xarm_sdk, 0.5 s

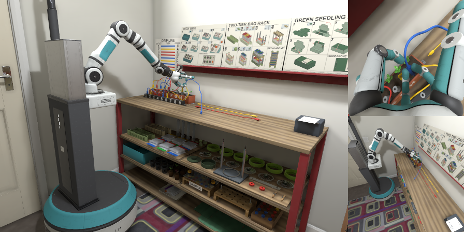R 781 -168 952, 79 -41 -46, -47 9 -88, 22, tips 0 -18 133, 113 -37 129, 12 15 133, -12 15 133, -113 -36 129. Base. Camera -622 -1312 1173, 71 65 -27, 68 -74 2
arm.set_servo_cartesian([781.2, -168.1, 952.4, -117.6, -6.9, -113.9])
arm.set_gripper_position(120)
arm.move_thumb(0.0, -18.4, 132.5)
arm.move_index(112.8, -36.9, 129.2)
arm.move_middle(12.4, 15.4, 133.2)
arm.move_ring(-12.2, 15.2, 133.0)
arm.move_little(-112.6, -36.5, 129.4)
base.move(0.0, 0.0, 0.0)

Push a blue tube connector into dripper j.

arm.set_servo_cartesian([815.9, -178.9, 929.7, -114.5, -9.0, -109.8])
arm.set_gripper_position(40)
arm.move_thumb(0.0, -18.9, 132.0)
arm.move_index(113.4, -37.1, 128.6)
arm.move_middle(-9.6, 10.4, 118.2)
arm.move_ring(6.8, 14.1, 124.8)
arm.move_little(-112.6, -37.1, 128.9)
base.move(0.1, 0.0, 0.0)
